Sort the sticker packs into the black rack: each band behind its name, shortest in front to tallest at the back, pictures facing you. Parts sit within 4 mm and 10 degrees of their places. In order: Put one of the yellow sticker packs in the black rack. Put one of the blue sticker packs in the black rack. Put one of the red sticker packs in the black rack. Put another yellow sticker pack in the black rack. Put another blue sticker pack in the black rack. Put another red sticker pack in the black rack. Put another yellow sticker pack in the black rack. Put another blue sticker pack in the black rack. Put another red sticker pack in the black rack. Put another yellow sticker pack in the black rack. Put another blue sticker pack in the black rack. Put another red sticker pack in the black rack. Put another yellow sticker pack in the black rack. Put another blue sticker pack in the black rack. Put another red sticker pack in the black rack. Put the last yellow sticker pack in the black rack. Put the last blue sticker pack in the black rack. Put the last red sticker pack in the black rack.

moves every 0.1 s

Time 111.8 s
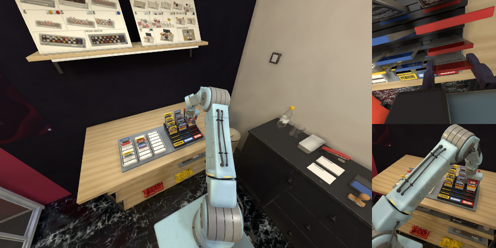C541 R504656437492598516589500546057e530565361

R499503499
R499508500
R500512500
R500512500
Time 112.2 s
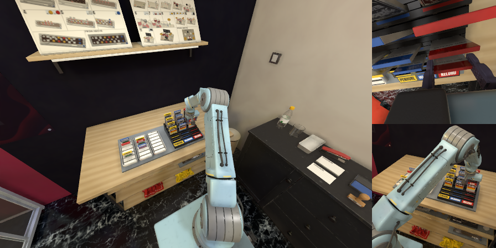C541 R503659436492598516589500546057e529567362

R500509500
R500505500
hold
hold
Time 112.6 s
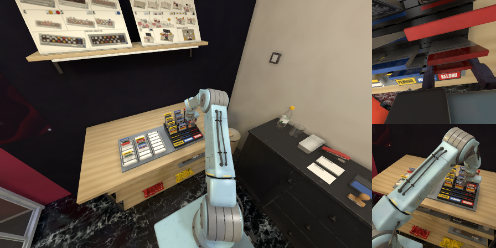C541 R503662436492598516589500546057e529568363

R500500500500499500515
R499500499
R498499499
R497497499
